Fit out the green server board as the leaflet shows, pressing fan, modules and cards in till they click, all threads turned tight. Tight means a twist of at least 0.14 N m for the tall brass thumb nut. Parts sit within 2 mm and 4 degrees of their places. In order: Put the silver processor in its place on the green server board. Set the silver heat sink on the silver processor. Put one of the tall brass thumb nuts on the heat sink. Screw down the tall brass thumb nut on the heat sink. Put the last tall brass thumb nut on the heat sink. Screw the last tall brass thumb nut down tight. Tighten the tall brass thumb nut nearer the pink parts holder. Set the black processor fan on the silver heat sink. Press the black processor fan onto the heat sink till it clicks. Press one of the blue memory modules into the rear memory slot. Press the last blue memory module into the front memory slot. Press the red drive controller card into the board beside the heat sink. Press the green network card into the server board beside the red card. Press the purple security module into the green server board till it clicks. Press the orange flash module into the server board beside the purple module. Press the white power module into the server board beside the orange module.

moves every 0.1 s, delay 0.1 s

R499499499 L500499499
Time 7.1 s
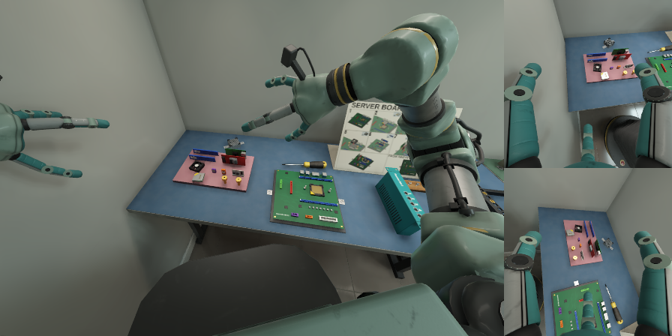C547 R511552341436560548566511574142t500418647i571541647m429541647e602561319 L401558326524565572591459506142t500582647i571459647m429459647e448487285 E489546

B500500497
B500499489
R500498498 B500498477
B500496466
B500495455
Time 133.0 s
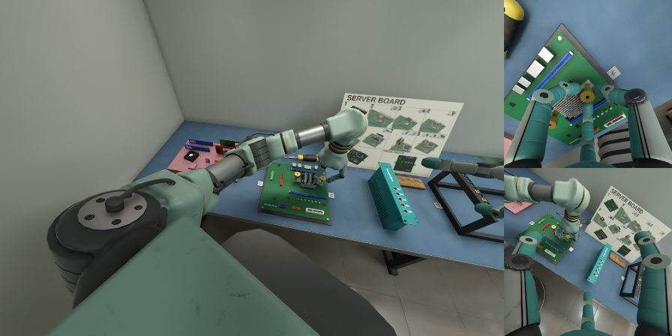C549 R591552294494560580599511499142t500418647i571541647m429541647e634560211 L567628349500600500594500467027t500522646i519489647m482489646e500588339 E538548

L498499500500429500500e498489506
L499499499500428500500
L499499499500428500500
L499498500500428500500
L498498500500429500500
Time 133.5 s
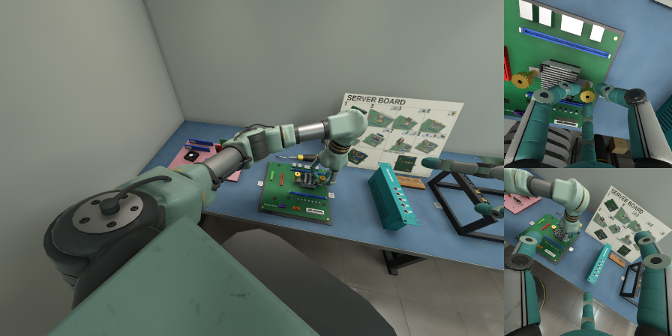C549 R591552294494560580599511499142t500418647i571541647m429541647e634560211 L567628349500600500577500563027t500522646i519489647m482489646e498582343 E538548

L498498500500429500500
L498499499500429500500e500488504
L498498499500428500500
L499499499500428500500
L499498500500428500500
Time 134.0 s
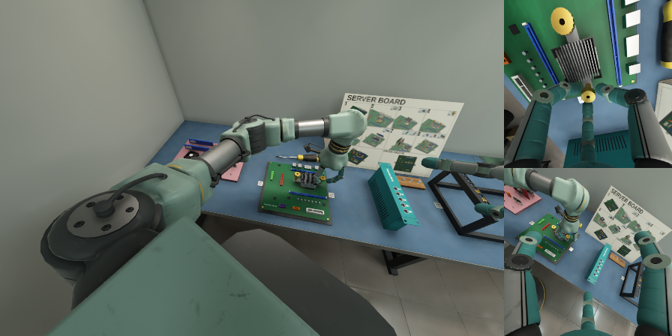C549 R591552294494560580599511499142t500418647i571541647m429541647e634560211 L567628349500600500486500599027t500522646i519489647m482489646e497576345 E538548

L499499500499429500500
L498498500499429500500e502489502
L498498500500428501500
L498498500500428501500
L499499499500428500500
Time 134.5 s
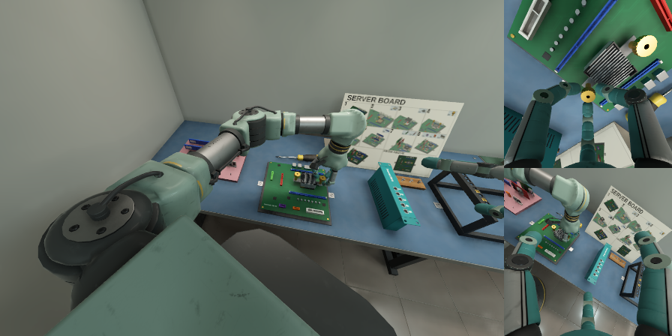C549 R591552294494560580599511499142t500418647i571541647m429541647e634560211 L567628349500600500408500539027t500522646i519489647m482489646e496570347 E538548

L499499499500429500500
L498499500500429500500
L498498500500428500500
L498498500500428500500
L499498499500428500500
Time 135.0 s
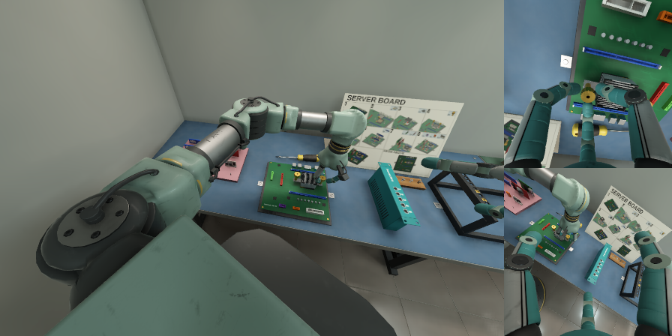C549 R591552294494560580599511499142t500418647i571541647m429541647e634560211 L567628350500600500420500441027t500522646i519489647m482489646e496564348 E538548

L499498499500429500500
L499498499500429500500
L499498500500429500500
L498499500500437500500t500496500i496502500m504503500
L498499500500453500500
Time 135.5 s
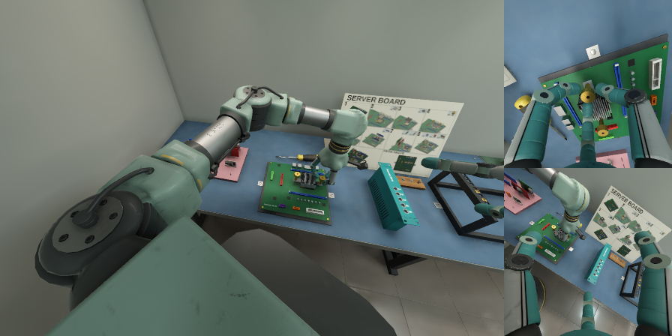C549 R591552294494560580599511499142t500418647i571541647m429541647e634560211 L567628349500600500509500400027t500522646i519489647m482489646e497556348 E538548

L498499500500472500500t500496500i495503500
L499499499500487500500t500496500i495503500m504502500
L499499499t500501500i495503500m499500500
Lt500496498i494503497m506503497
Lt500489494i485508490m515509491
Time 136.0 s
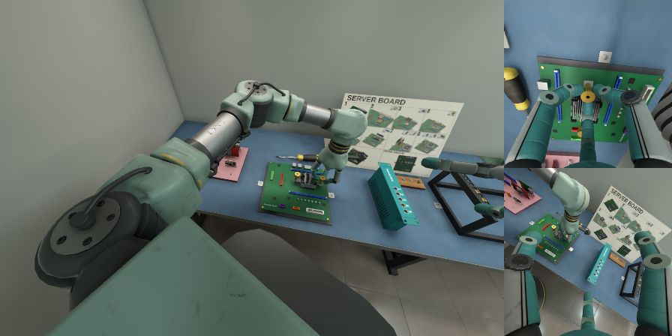C549 R591552294494560580599511499142t500418647i571541647m429541647e634560211 L567628349500600500541500409019t500518647i514492648m484491647e498553348 E538548

Lt500485493i482510488m519511489
Lt500487494m517510490
Lm517510490
L499498500500504500500t500487494i482510489m518510490
L499498500500522500500i482510488m518510489
L499498499500544500500t500486493i481511488
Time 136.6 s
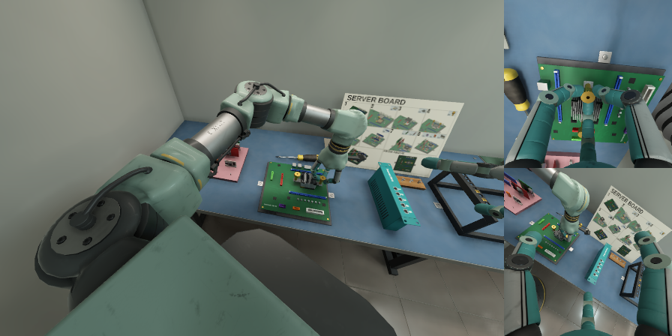C549 R591552294494560580599511499142t500418647i571541647m429541647e634560211 L567628349500600500539500408015t500516646i513492646m486492646e498554348 E538548

L499498499500560499500m519510488
L498498499500567499500t500488494i484511490m518508490e498522500
L498498499500569499500t500487494i483512489m519508489
L498498500500570500500
L499498500500570500500t500485492i481513486m521510487
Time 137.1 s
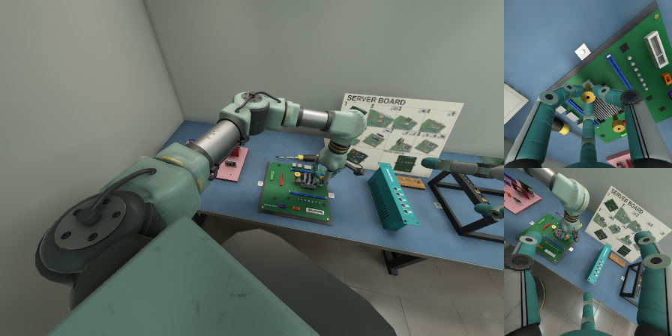C549 R591552294494560580599511499142t500418647i571541647m429541647e634560211 L567628349500600500456500410015t500516646i513492646m486493646e497560348 E538548

L499498500500570500500t500483491i478514484m523511485
L499498499500570499500t500482490i477515483m524511484
L499498499500570499500
L499498499500570499500
L499498499500570499500t500488494i484511489m518507490
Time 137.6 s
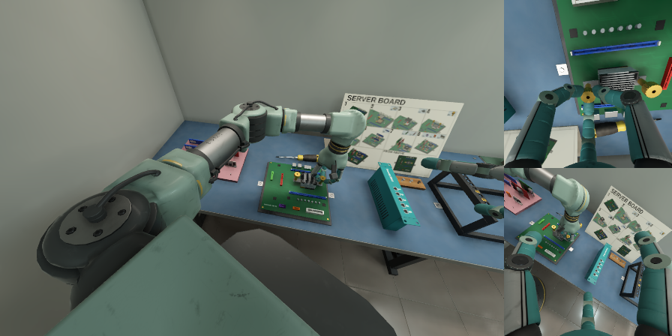C549 R591552294494560580599511499142t500418647i571541647m429541647e634560211 L567628349500600500401500490015t500516646i513492646m486493645e496566348 E538548

L499498499500570500500i484511490m518506491
L499498499500570500500
L499498499500570499500
L499498499500570499500
L499498499500570499500
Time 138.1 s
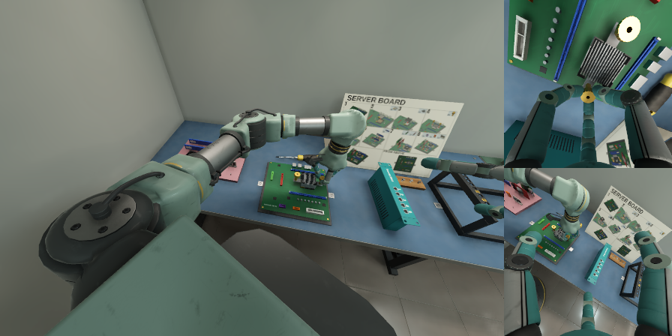C549 R591552294494560580599511499142t500418647i571541647m429541647e634560211 L567628349500600500438500578015t500516646i513492646m486493646e496572346 E538548

L499498499500570499500t500486493i482513488m521507489e506518493
L499498499500570499500t500487493i484513488m520506489
L499498499500571499500i484515488
L499498499501571499500t500485492i482517486m523506487
L499498499501567499500t500483491i481519484m525507485
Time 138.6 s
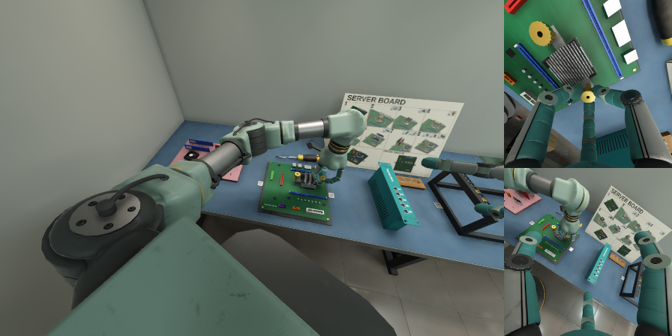C549 R591552294494560580599511499142t500418647i571541647m429541647e634560211 L567628349500600499533501594015t500516645i512490646m486494646e497578344 E538548

L499498500501552500500i480520483m526508484
L499498499500534500500i481521484m525509485
L499498499500521500500i482522484m525508485
L499498499500514500500
L499499499500496500500
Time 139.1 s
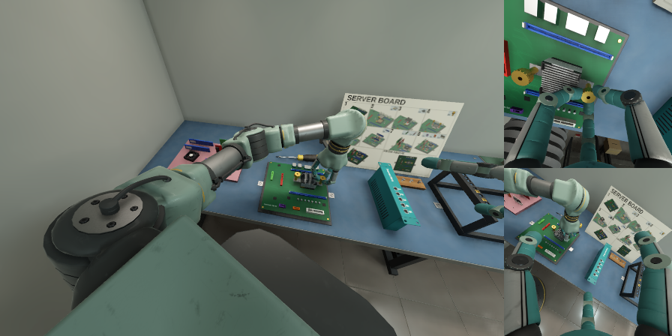C549 R591552294494560580599511499142t500418647i571541647m429541647e634560211 L567628350500600500581500559015t500516646i510489645m486493645e498582343 E538548

Lt499482490i484523484
hold
hold
Lt499482490i484524484m525508485
L499498500500504500500
